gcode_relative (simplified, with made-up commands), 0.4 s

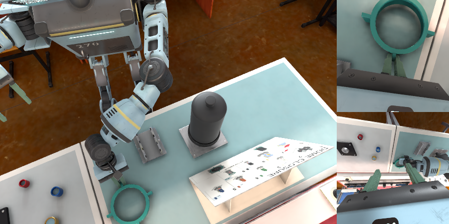R 495 -207 358, 34 25 -91, -58 81 0, 70. L 682 17 23, 40 14 -90, 32 -95 0, 9. Base. Camera 901 208 951, -47 3 -88, 16 99 -5

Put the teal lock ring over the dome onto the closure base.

T2 G91 G1 X-10.8 Y25.1 Z70.1 A-0.1 B0.2 C1.0 S0.0
